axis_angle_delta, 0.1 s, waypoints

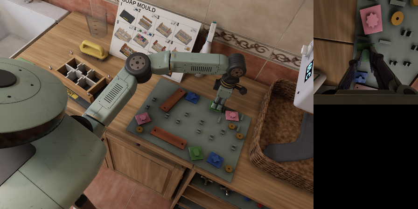R 765 -307 54, 0 0 -100, -96 -28 0, 20. Base. Camera 71 -371 911, 50 27 -82, 56 -82 7

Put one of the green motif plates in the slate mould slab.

position: -0.7 1.7 1.5; rotation: -0.28 -0.22 0.93 0.6; gripper: 0.0
base: 0.0 0.0 0.0
